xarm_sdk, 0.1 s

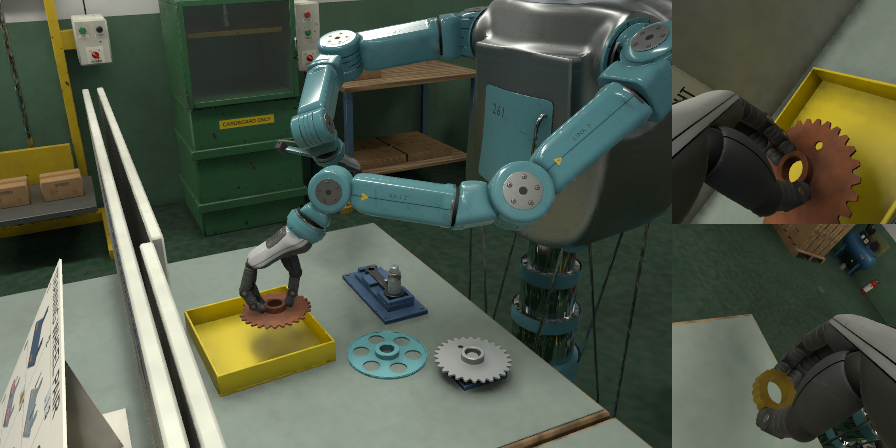R 393 -209 129, -1 0 -100, -88 -48 1, 35, tips 14 22 124, 21 73 125, 4 71 125. L 638 60 96, -1 1 -100, -96 26 1, 30, tips 14 -24 124, 21 -69 126, 4 -68 125. Base. Camera 880 951 624, -34 -85 -39, -92 39 -3
right.set_servo_cartesian([393.4, -209.1, 128.8, 179.5, 0.0, -61.5])
right.set_gripper_position(310)
right.move_thumb(13.8, 22.0, 124.2)
right.move_index(20.6, 73.0, 125.3)
right.move_middle(4.0, 71.0, 124.7)
left.set_servo_cartesian([637.7, 60.4, 96.0, 179.3, 0.1, -105.2])
left.set_gripper_position(263)
left.move_thumb(14.4, -23.8, 124.3)
left.move_index(20.7, -68.8, 125.5)
left.move_middle(3.7, -68.3, 124.9)
base.move(0.0, 0.0, 0.0)

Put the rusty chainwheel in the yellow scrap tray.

right.set_servo_cartesian([393.2, -209.1, 129.1, 179.5, 0.0, -61.5])
right.set_gripper_position(177)
right.move_thumb(15.5, 41.0, 119.3)
right.move_index(20.4, 59.5, 122.3)
right.move_middle(4.7, 65.2, 123.3)
left.set_servo_cartesian([642.6, 61.7, 78.5, 179.8, 0.3, -105.2])
left.set_gripper_position(132)
left.move_thumb(17.4, -49.8, 115.7)
left.move_index(20.2, -51.7, 120.5)
left.move_middle(4.2, -60.7, 122.2)
base.move(0.1, 0.0, 0.0)
